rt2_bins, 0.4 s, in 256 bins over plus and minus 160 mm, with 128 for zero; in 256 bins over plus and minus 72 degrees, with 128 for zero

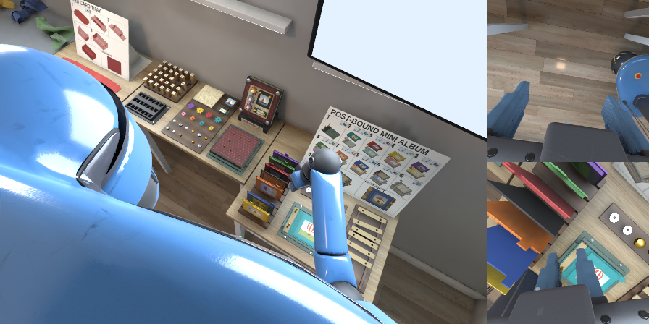R 444 46 188, 5 15 -99, 78 -62 -6, 23. L 258 698 200, 0 0 -100, 0 -100 0, 94. Base. Camera 85 35 938, 40 25 -88, 54 -84 0

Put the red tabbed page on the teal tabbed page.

0 142 139 137 132 124 156 193 128 128 128 128 128 128 0 128 128 128
